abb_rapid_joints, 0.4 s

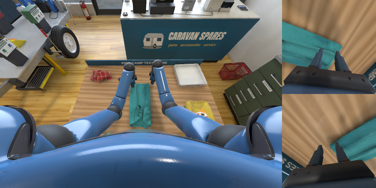R joints -11 28 78 0 -101 -52, 610 -115 92, 9 1 -100, -89 46 -8, 40. L joints -16 25 84 -1 -104 -62, 575 80 92, 7 0 -100, 97 23 7, 40. Torso joints 701. Base. Head 0 62. Camera 95 0 807, 47 0 -88, 0 -100 0
T_ROB_R: MoveAbsJ [-11.0,28.1,78.0,-0.5,-100.6,-52.0], vmax, fine, tool0;
T_ROB_R: g_MoveTo 40.5;
T_ROB_L: MoveAbsJ [-15.7,24.7,83.7,-1.0,-104.4,-61.5], vmax, fine, tool0;
T_ROB_L: g_MoveTo 39.6;
Set_torso [700.7];
Set_base [0.0,0.0,0.0];
Set_head [0.0,62.0];

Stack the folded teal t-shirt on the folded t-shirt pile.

T_ROB_R: MoveAbsJ [-13.6,32.6,67.9,0.0,-98.0,-64.4], vmax, fine, tool0;
T_ROB_L: MoveAbsJ [-14.2,30.4,71.5,-0.3,-99.9,-69.4], vmax, fine, tool0;
Set_base [0.1,0.1,0.0];
